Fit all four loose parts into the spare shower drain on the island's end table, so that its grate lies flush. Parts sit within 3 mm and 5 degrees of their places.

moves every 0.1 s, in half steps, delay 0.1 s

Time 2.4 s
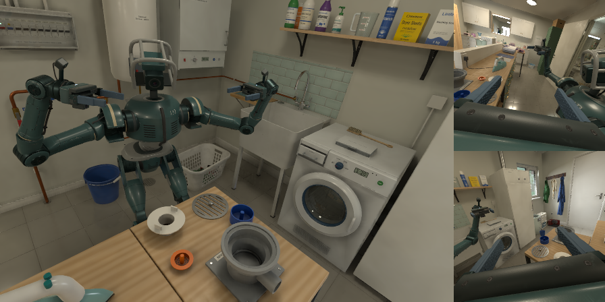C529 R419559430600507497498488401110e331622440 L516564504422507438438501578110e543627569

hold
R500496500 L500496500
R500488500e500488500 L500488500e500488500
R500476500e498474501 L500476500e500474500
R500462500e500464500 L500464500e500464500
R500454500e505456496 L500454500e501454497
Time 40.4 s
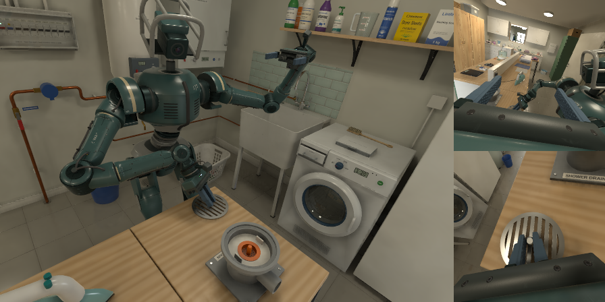C529 R503641414558579480468500405015e403610393 L550521482432507427427501568110e567585551

R517438464502504499500
R527428444502506499500
R534426431499508498500
R536426426499508498500
R537426424500508500500
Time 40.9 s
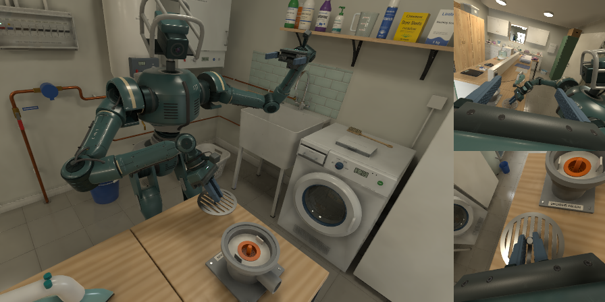C529 R510622400558579477463501407015e409601389 L550521482432507427427501568110e567585551

R537428422500508500500
R539436421499508498500
R541456416497508499500
R543478409497508499500
R545496404500508500500
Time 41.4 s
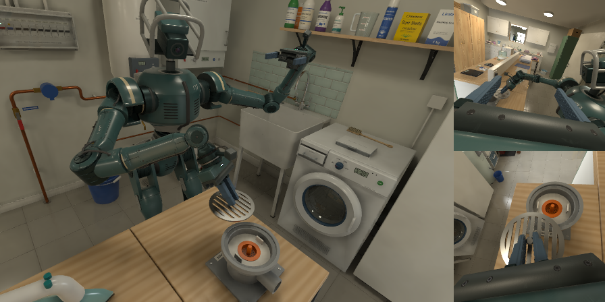C529 R520609378556579473457500410015e419593387 L550521482432507427427501568110e567585551

R545506402500510500500
R542514407497508499500
R536518420497508499500
R524518445
R513516470500504500500
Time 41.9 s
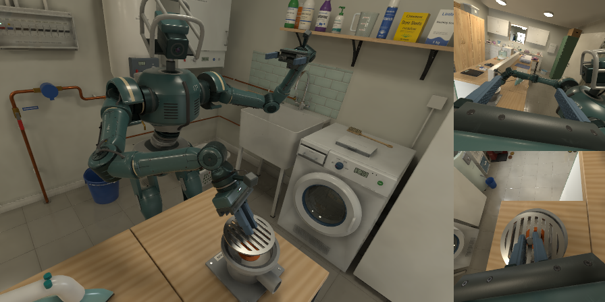C529 R530611358554579470451500413015e428591389 L550521482432507427427501568110e567585551

hold
R501502497
R500500500
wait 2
R499502503
R499506503
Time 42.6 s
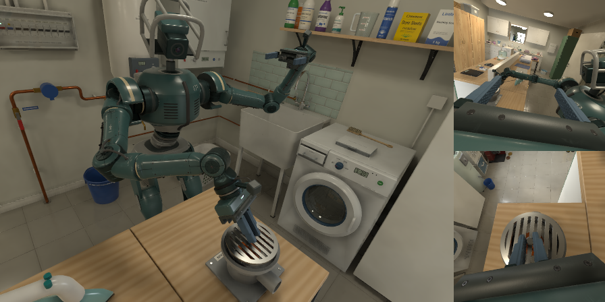C529 R531613355553579470450500413015e431591389 L550521482432507427427501568110e567585551

R499512503498500501500
R499516503498498501500
R499518503
R500516500
R500510500
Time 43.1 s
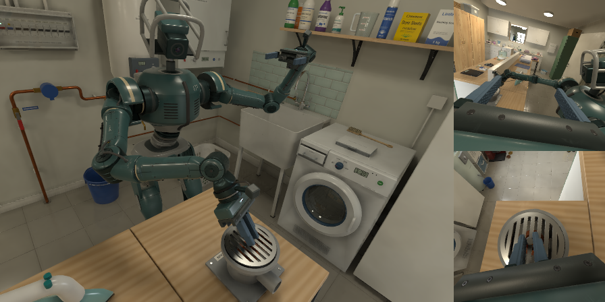C529 R531617356553579469451500413015e430593390 L550521482432507427427501568110e567585551

R500506500
hold
hold
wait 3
R500502500500500500515
hold
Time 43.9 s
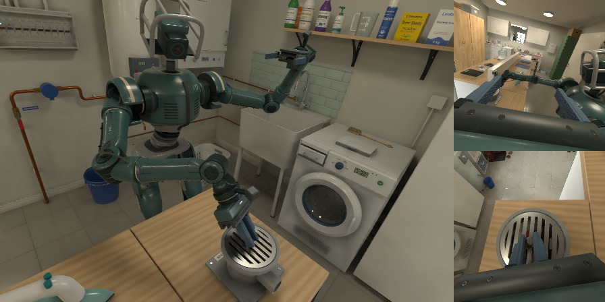C529 R531618356554579469451500413015e430594390 L550521482432507427427501568110e567585551

hold
hold
R498494501
R496488501
R491472505
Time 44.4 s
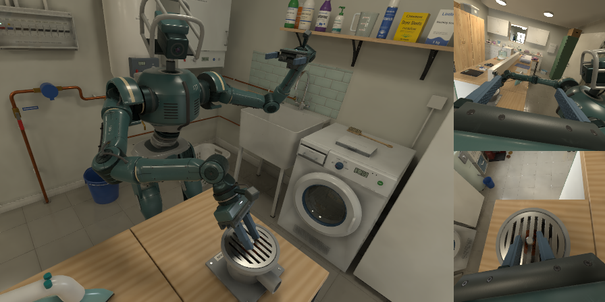C529 R531617356554579469451500413030e430593390 L550521482432507427427501568110e567585551

R484452510
R474432515500500500503
R461422522
R455418524500500500540
R454418526
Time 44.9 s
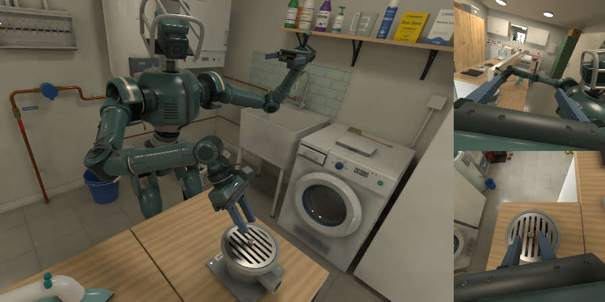C529 R525604359554579469451500413033e425589387 L550521482432507427427501568110e567585551

R464430523500500500540
R474450515502500499540
R484474510503500501540
R493490504501500502540
R500498500500500500532
